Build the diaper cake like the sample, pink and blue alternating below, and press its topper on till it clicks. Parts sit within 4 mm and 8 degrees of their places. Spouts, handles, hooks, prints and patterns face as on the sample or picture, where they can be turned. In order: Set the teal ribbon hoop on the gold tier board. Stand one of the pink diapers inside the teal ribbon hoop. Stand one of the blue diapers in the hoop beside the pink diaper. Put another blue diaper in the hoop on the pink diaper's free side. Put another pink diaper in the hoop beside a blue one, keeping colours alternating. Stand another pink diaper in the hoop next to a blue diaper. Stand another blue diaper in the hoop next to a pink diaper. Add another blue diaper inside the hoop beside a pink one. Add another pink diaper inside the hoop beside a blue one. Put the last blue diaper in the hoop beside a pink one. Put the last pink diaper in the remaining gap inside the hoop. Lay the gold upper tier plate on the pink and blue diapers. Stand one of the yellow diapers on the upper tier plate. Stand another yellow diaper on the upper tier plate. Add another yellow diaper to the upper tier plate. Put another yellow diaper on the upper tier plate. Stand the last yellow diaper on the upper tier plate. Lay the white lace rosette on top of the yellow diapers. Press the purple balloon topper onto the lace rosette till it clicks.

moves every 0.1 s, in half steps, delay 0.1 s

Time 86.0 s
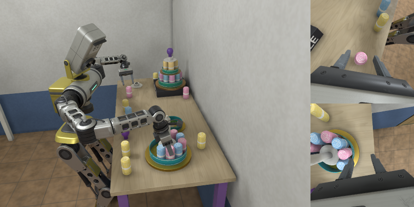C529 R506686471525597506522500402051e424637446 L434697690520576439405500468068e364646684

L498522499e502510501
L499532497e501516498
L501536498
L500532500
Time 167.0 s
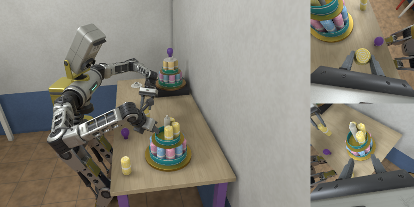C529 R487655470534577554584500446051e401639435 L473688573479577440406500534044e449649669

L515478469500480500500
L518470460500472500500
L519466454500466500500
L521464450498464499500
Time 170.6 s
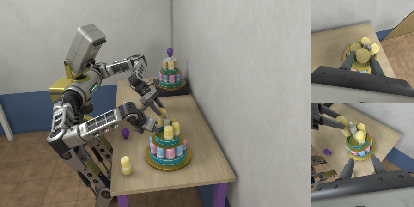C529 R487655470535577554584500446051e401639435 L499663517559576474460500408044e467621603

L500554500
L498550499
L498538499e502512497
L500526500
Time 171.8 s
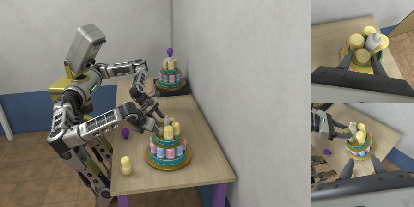C529 R487655470535577554584500446051e401639435 L499678517559577475460501409053e468629602

L500484500
L502468501
L501454503497498501500
L498450508
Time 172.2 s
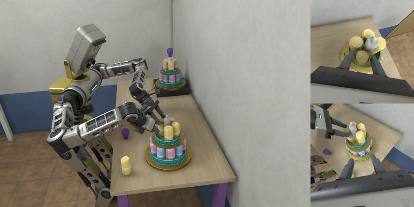C529 R487655470535577554584500446051e401639435 L499673517559577475460501408051e468627603

L493458528500500500500
L489470549
L487484555
L489496549
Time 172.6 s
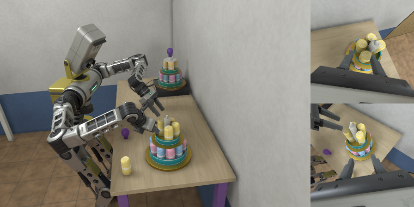C529 R487655470535577554584500446051e401639435 L497665524559576474460500408051e468623609

L492502535
L494502522
L497502510
hold
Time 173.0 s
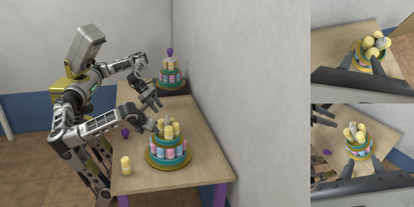C529 R487655470535577554584500446051e401639435 L496665531559576474460500408051e468622617

L500500500
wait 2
B494500500
B483500500
B470500500
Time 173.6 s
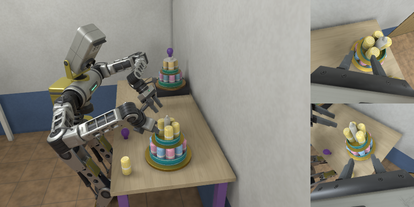C529 R487656470534577554584500446051e400639435 L495665531559577475460500408051e467622617

B459500500
B450500500
B443500500
B438500499
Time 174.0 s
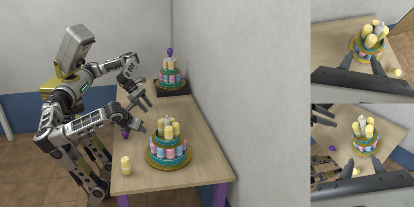C529 R470656473534577554584500446051e383639437 L479665534559577474460500408051e451622620

B437500499
B438500500
B441500500
B446500500
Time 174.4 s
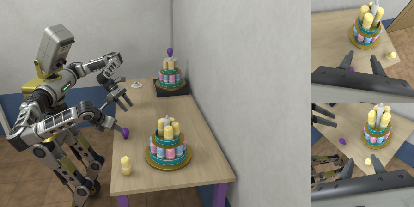C529 R442655476535577554584500446051e356639441 L451665538559577474460500408051e423622624

B454500500
B464500500
B475500500
B487500500
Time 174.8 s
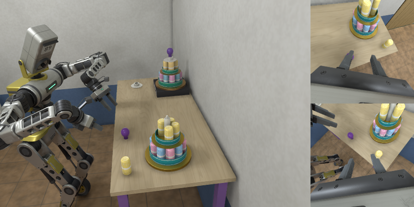C529 R421655480535577554584500446051e335639444 L430665541559576474460500408051e403622627

B500500496
B512500486
B524500473
R501502498 B535499459
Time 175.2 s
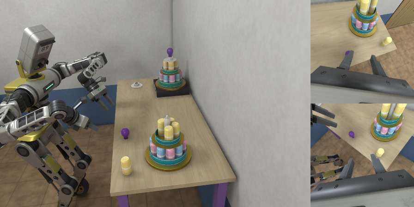C529 R418655478536577553583500445051e331639444 L428665539559576473458500409051e402622625

R500502496 L502502497 B545498447
B552497438
B558496432
B560496429
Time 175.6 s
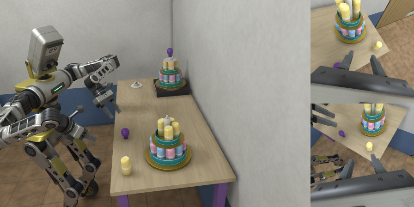C529 R420655457543577547574500433051e329639438 L440665516554577465445500416051e427622606

L501502498500502500500 B560496428
L498500499 B557496432
B552496438
B545497447
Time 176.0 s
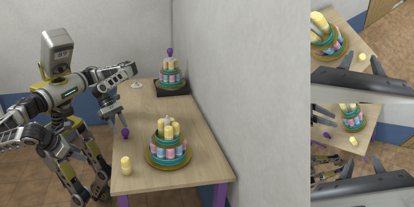C529 R418656429553577537557500418051e325639429 L450665482544577454428500431051e457622572

L499498502 B535499458
B524500471
R500498504 L500498504 B512500485
R502498504 L500498504500498500500
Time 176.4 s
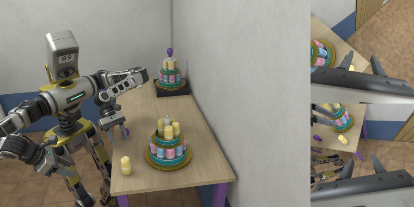C529 R414656411557577530546500411051e322639425 L452665460538577448419500441051e472622549

R501498503
hold
hold
L500502500500500500517
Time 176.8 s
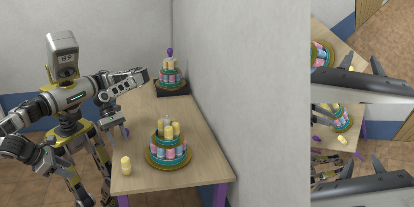C529 R414655411557577529545500411051e322639425 L452665460538577448419500441051e472622548

L500506504503496502500
L500514512508492507500
L499524518513486510500
L499532522515480513500
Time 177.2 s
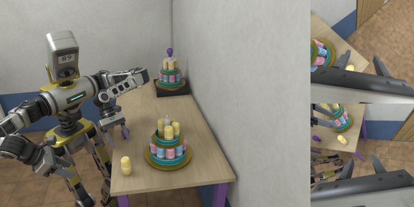C529 R414655411557577529545500411051e322639425 L452667461538579451421500439068e472623547

L499538527518476517500
L497540530519476520500
L495540529519476520500
L495538529518474522500
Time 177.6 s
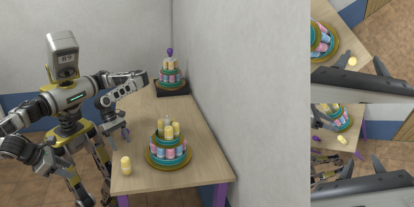C529 R414655411557577529545500411051e322639425 L452675466534589468432500426068e472626545

L495540529517474523500
L496540528517476523500
L494540527515476522500
L494538527512474523500
